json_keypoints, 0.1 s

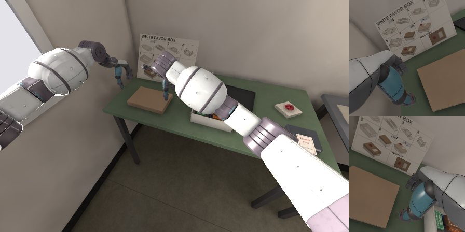R 857 21 892, 3 8 -100, 89 -45 -1, 75, tips 21 10 153, 30 105 154, 6 105 154. L 964 292 896, -2 -8 -100, -96 28 0, 74, tips 22 -11 153, 30 -105 155, 6 -105 154. Base. Head 0 47. Camera 218 0 1384, 68 0 -73, 0 -100 0
{"right": {"points": [853.3, 11.7, 1011.8, 814.9, 42.3, 892.5, 899.6, 0.0, 892.0], "thumb": [21.3, 10.1, 153.1], "index": [30.1, 105.2, 154.5], "middle": [5.6, 105.2, 154.5]}, "left": {"points": [966.3, 301.8, 1015.9, 918.6, 305.6, 896.2, 1009.1, 279.2, 896.4], "thumb": [21.6, -10.5, 153.0], "index": [29.8, -105.3, 154.5], "middle": [5.7, -105.1, 154.1]}, "base": [0.0, 0.0, 0.000], "head": [0.000, 0.819]}

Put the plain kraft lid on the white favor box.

{"right": {"points": [853.2, 10.7, 1008.8, 815.1, 41.3, 889.4, 899.5, -0.9, 889.0], "thumb": [21.3, 10.0, 153.1], "index": [30.1, 105.0, 154.5], "middle": [5.6, 105.6, 154.5]}, "left": {"points": [966.2, 300.8, 1013.9, 918.6, 304.6, 894.1, 1009.1, 278.3, 894.4], "thumb": [21.8, -10.1, 153.0], "index": [29.8, -105.5, 154.5], "middle": [5.7, -105.2, 154.1]}, "base": [0.2, 0.1, 0.000]}
